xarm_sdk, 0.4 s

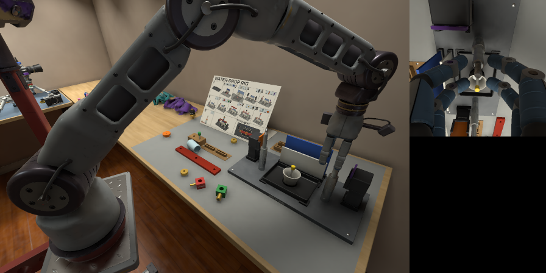R 972 -139 936, 1 0 -100, -90 -44 -1, 26, tips 18 -21 147, 18 21 147, -18 20 147, -18 -20 147. Base. Camera 489 -401 1291, 30 80 -52, 92 -38 -6
arm.set_servo_cartesian([972.3, -138.6, 936.4, -179.4, -0.3, -63.7])
arm.set_gripper_position(172)
arm.move_thumb(18.5, -20.5, 146.7)
arm.move_index(18.4, 21.0, 146.8)
arm.move_middle(-18.4, 19.8, 146.8)
arm.move_ring(-18.4, -19.8, 146.6)
base.move(0.0, 0.0, 0.0)

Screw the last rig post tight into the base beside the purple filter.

arm.set_servo_cartesian([961.1, -151.3, 935.9, -179.7, -0.6, -7.0])
arm.set_gripper_position(169)
arm.move_thumb(18.4, -20.8, 147.2)
arm.move_index(18.4, 20.5, 147.0)
arm.move_middle(-18.4, 20.0, 146.8)
arm.move_ring(-18.4, -20.2, 146.7)
